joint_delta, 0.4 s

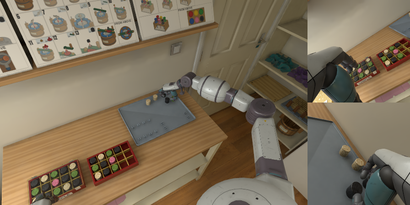R joints 129 47 -101 72 106 -45 -16, 946 -309 45, 3 2 -100, 82 57 4, 25, tips 24 26 133, 25 90 135, 9 54 93. L joints 98 115 -29 133 107 -76 30, 425 450 331, 0 -1 -100, -100 -1 0, 119, tips 21 14 152, 30 -130 154, 6 -130 154. Torso joints 329. Base. Camera 199 222 1024, 58 -32 -75, -47 -88 1

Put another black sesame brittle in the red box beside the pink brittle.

R487502502502494511500491t500505500i501492500m500500500 B500500500
